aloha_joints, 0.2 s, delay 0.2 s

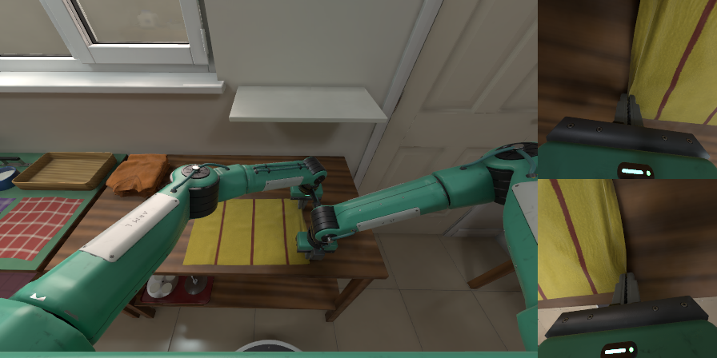R joints 87 34 -124 117 -116 56 91, 446 -134 14, 6 6 -100, 1 -100 -6, 2. L joints 73 -10 -101 50 76 -73 -115, 649 -130 14, 10 5 -99, -1 100 5, 3. Torso joints 648. Base. Head 0 45. Camera 136 -2 681, 71 0 -71, 0 -100 0
[1.283, -0.169, -1.770, 0.870, 1.324, -1.279, -2.013, 0.02, 1.510, 0.597, -2.171, 2.043, -2.021, 0.982, 1.595, 0.02, 0.648, 0.000, 0.000, 0.000, 0.000, 0.785]

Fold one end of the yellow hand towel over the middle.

[1.285, -0.164, -1.769, 0.874, 1.325, -1.281, -2.014, 0.00, 1.513, 0.590, -2.175, 2.041, -2.018, 0.978, 1.599, 0.00, 0.648, 0.000, 0.000, 0.000, 0.000, 0.785]
